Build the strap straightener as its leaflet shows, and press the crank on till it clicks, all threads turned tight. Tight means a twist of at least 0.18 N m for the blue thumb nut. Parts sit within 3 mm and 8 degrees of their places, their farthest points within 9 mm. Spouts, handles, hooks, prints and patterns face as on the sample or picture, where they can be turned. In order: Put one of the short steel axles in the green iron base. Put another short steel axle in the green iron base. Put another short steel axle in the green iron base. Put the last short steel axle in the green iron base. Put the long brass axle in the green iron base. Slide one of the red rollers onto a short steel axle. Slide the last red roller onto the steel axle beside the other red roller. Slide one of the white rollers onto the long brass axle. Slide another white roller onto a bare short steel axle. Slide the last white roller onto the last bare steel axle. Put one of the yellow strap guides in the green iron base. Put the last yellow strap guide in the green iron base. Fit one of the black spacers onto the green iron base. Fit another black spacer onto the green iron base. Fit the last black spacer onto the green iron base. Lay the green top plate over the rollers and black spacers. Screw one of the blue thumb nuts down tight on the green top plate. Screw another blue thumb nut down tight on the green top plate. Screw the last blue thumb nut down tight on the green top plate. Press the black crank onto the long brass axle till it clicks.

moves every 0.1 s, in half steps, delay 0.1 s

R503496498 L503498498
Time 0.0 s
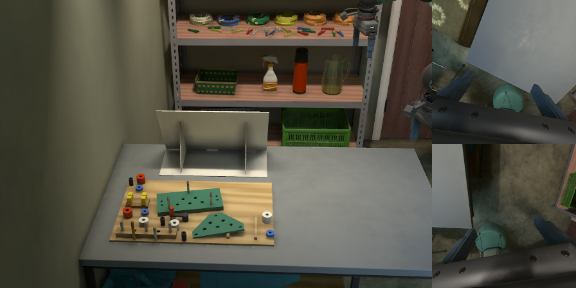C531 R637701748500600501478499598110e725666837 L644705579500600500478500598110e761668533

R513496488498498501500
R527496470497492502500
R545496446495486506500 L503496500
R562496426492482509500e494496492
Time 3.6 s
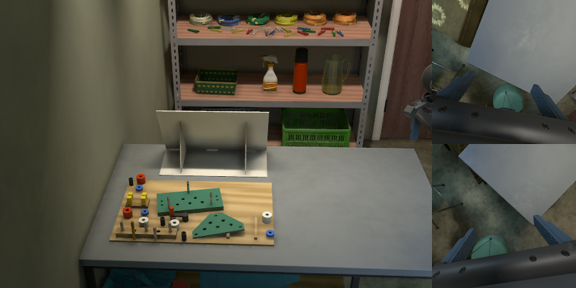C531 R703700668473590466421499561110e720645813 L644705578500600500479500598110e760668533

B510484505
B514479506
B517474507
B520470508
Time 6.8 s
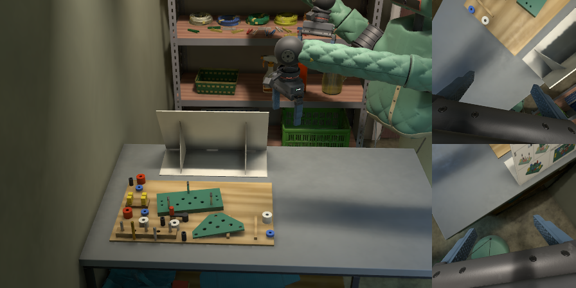C531 R586700731482590460408499539110e567645875 L551705630500600500455500589110e676667614

B502499500
B505497500
B508495500
B512493500
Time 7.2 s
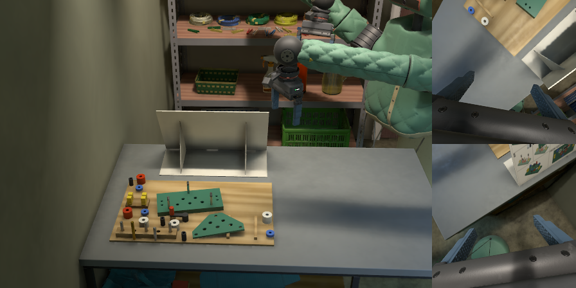C531 R586700731482590461408499539110e565645875 L551705629500600500455500589110e675668615

B515491500
B518489500
B520487500
B524486500
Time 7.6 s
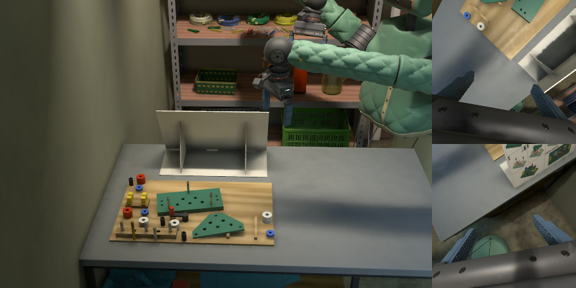C531 R577700732482590461408499539110e556646876 L542705630500600500455500589110e665668615

B526484500
B528483499
B530481499
B532481499
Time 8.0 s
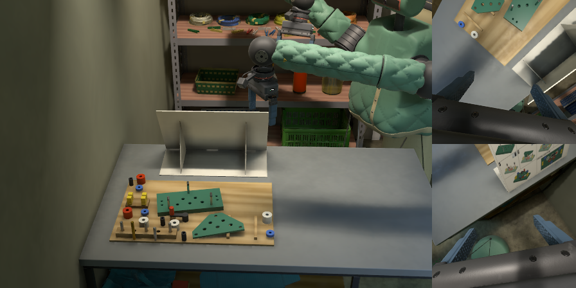C531 R564700733482590461408499539110e543646877 L529705631500600500455500589110e651668617

B535479500
B536478500
B537477500
B537477499
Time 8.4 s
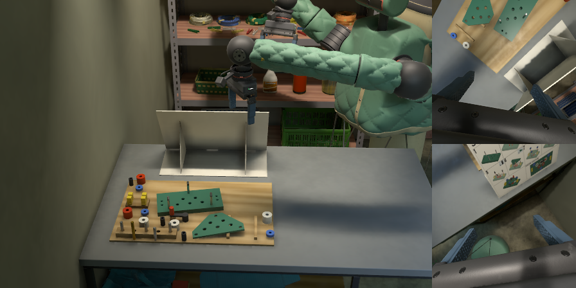C531 R549700734482590461408499539110e530646878 L514705632500600500455500589110e639668617

B539477499
B539477500
B540476500
B538476499
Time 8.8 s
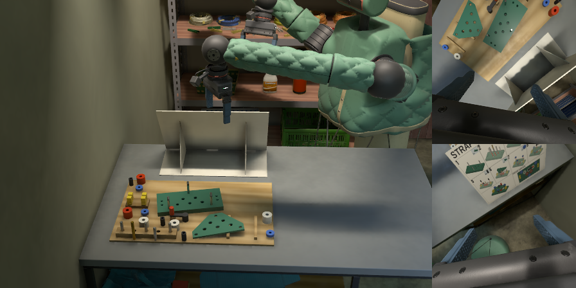C531 R531700736482590461408499539110e512646880 L496705634500600500455500589110e620668619

B539476499
B538477500
B537478500
B535479499
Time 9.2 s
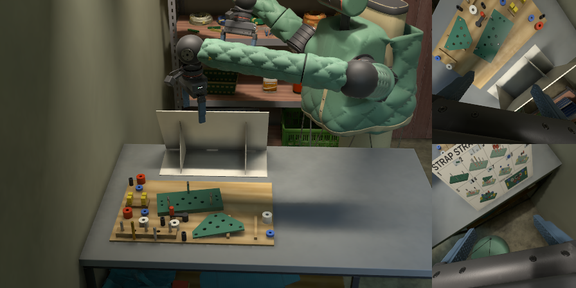C531 R512700737482590461408499539110e493646882 L477705636500600500455500589110e601668620

B534479499
B533480500
B530482500
B528483499
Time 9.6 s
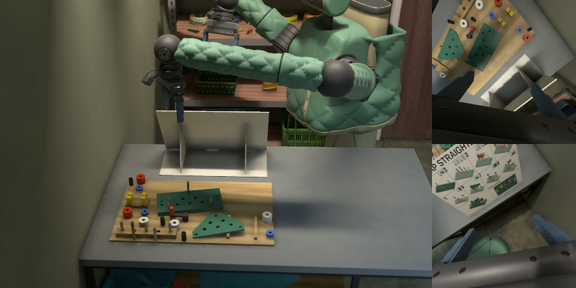C531 R496700739482590461408499540110e477645883 L460705637500600500455500589110e585668622

B526484499
B523486500
B520488500
B517490500
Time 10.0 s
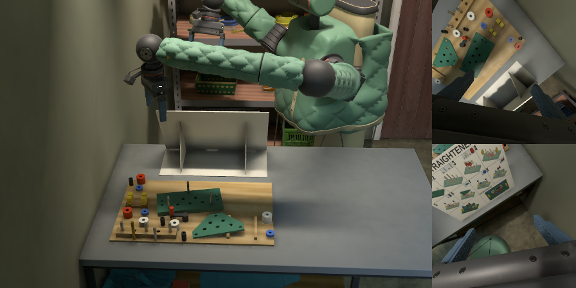C531 R483700740482590461408499540110e465645885 L447705639500600500455500590110e572667623

B515491500
B512493500
B508495500
B505497500
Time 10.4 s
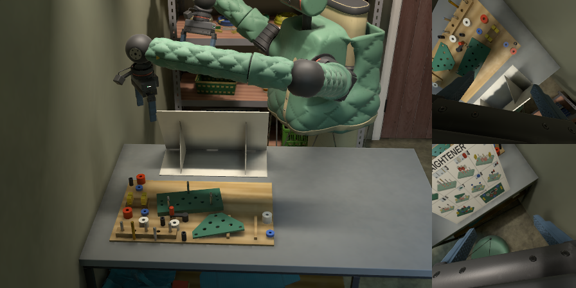C531 R475700741482590461408499540110e456645885 L439705639500600500455500590110e564667624

hold
hold
hold
hold
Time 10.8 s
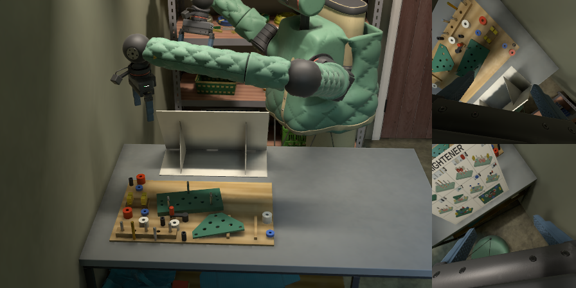C531 R474700741482590461408499540110e456645885 L438705639500600500455500590110e563668624

hold
hold
hold
hold
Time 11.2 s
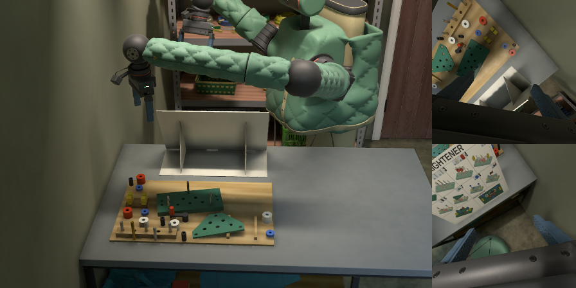C531 R474700741482590461408499540110e456646885 L438705639500600500455500590110e563668624

L508508481
L516522458500498500460
L527538430500498500460
L532548413500498500460e521536474
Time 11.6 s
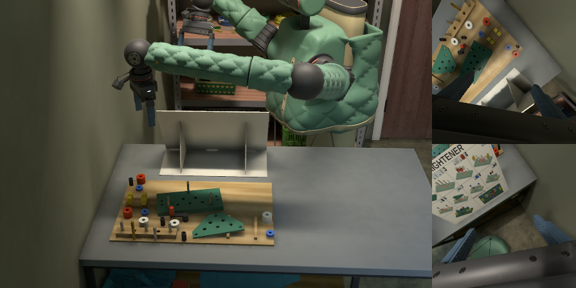C531 R474700741482590461408499540110e456646885 L440708634500600500455500589110e565669622

L536554401500498500460e524536475
L536552401500498500460e522538476
L534550405498498501460e520540477
L534552405498496501479e517538480
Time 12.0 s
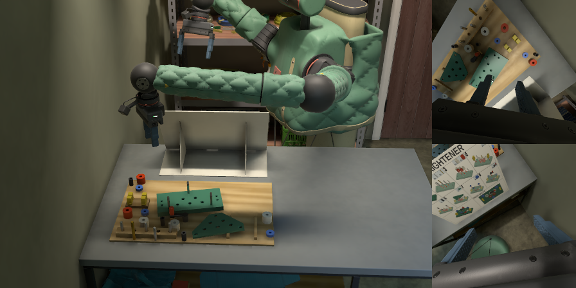C531 R474700741482590461408499540110e456646885 L447720614500600500454500589036e572676616

L534552405e514538482
L535550404500498500500e510540483
L535552404500498500500e506538485
L534552405e503536488
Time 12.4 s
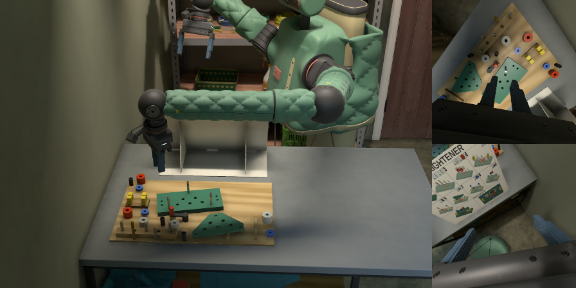C531 R474700741482590461408499540110e456646885 L454731593500600501452499588025e579683612

L531548412497498500500e500534490
L526542428497498500500e494530492
L520534450e491526494
L511524472500498500500e484516499
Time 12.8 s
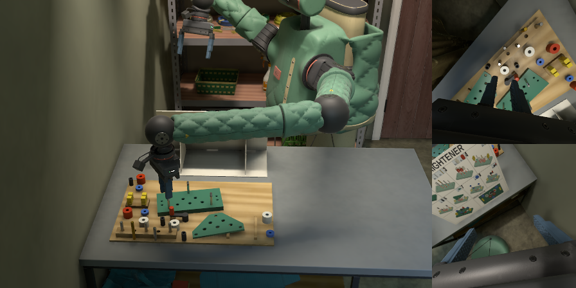C531 R474700741482590461408499540110e456646886 L460742575500600500451500587025e583690608

L504512492e484512502
L501504502
hold
L501496502
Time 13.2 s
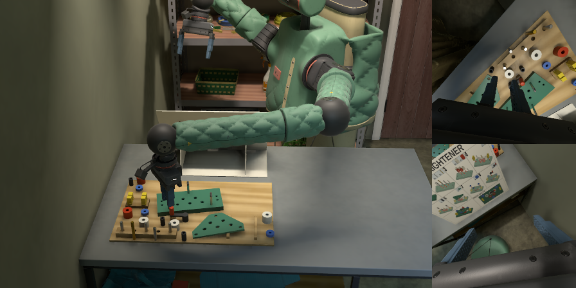C531 R474700741482590461408499540110e456646886 L460745573500600500450500587025e583692608

hold
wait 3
L501494504
L502492506
L502492506
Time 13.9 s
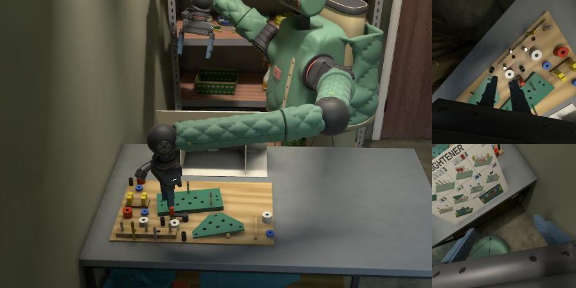C531 R474700741482590461408499540110e456646885 L460745573500600500450500587025e583691608

hold
hold
L500518503
L500542503
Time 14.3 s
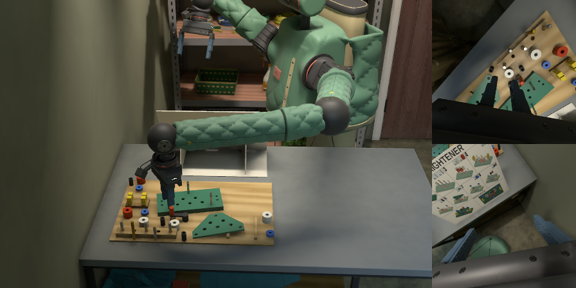C531 R474700741482590461408499540110e456646885 L461744574500600500450500587025e583691608

L500564503
L500566503e483528498
L501552504e484520499
L501528504
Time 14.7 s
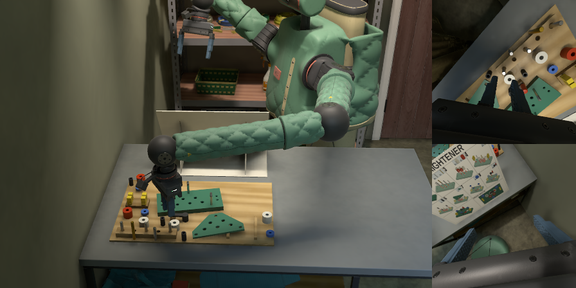C531 R474700740482590461408499540110e456646885 L460758574500600500450500587025e583696607

L502512503498500501500
L502506503
hold
hold
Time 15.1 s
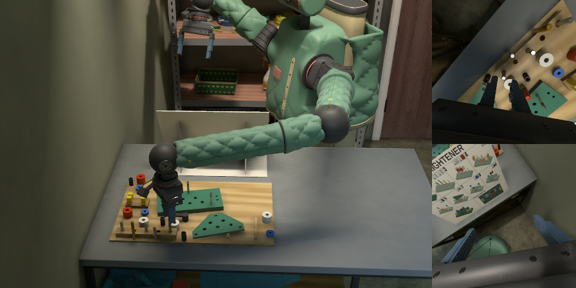C531 R474700741482590461408499540110e456646886 L460761574500600500450500587025e583698607

hold
hold
L501514502
L500530500
L500534500
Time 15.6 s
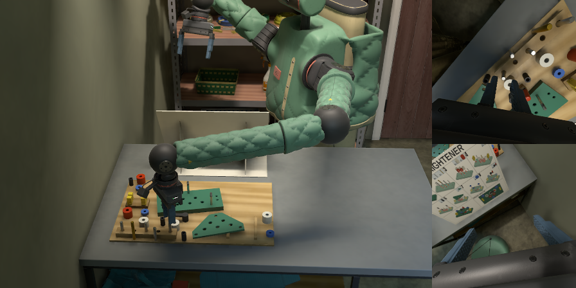C531 R474700741482590461408499540110e456646885 L460764574500600500450500587025e583699606

L501526502
L502514503
L502504503
hold
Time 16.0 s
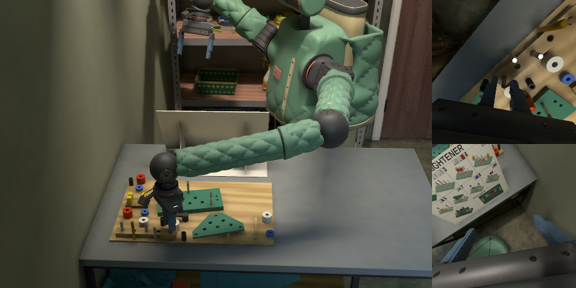C531 R474700741482590461408499540110e456646886 L460769573500600500450500587025e583701606

L501498502500500500475
hold
hold
hold
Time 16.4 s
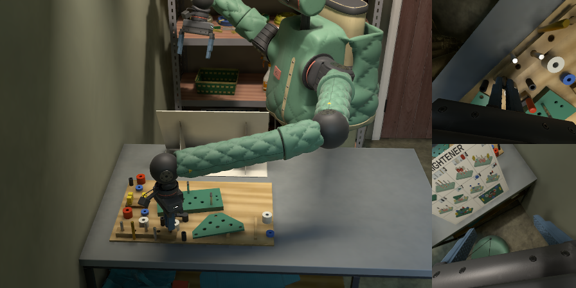C531 R474700741482590461408499540110e456646885 L460769573500600500450500587008e583701606

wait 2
L501484504
L501464504e482488506
L505452506
L510448513
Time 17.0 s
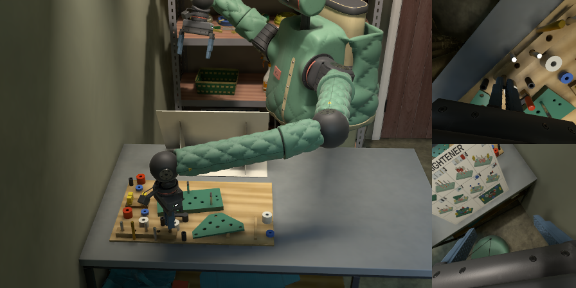C531 R474700740482590461408499540110e456646885 L460767574500600500450500587008e583700606

L521462532
L536474558
L549490578e545496494
L555496586e550500493
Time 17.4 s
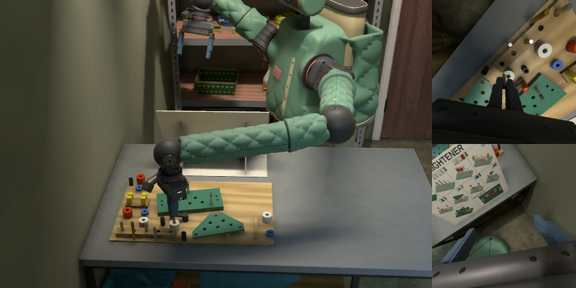C531 R474700741482590461408499540110e456646885 L466759582500600499450501587008e592697605

L558500591e550504493
R500498503 L559500593e550510493
L556502588e542506496
L546504575
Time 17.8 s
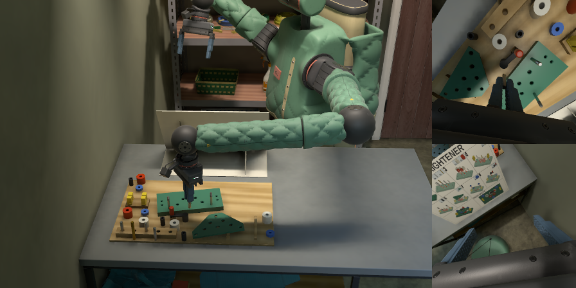C531 R474700741482590461408499540110e456646885 L477760600500600499450501587008e605697604

L535506556
L521510534
L510510517
L504506509
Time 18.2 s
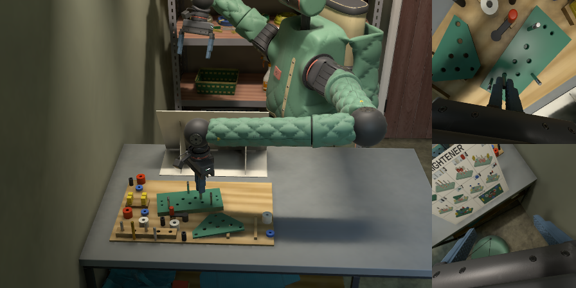C531 R474700741482590461408499540110e456646885 L483762609500600500450500587008e610699603

L502502503
hold
hold
hold
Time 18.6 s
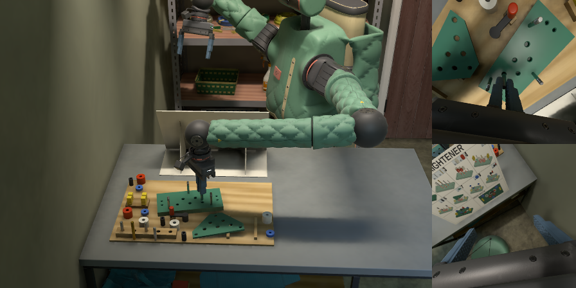C531 R474700741482590461408499540110e456646885 L484763610500600500450500587008e610699603

L501502504
L501508504
L501514502
L501514502
L501510502
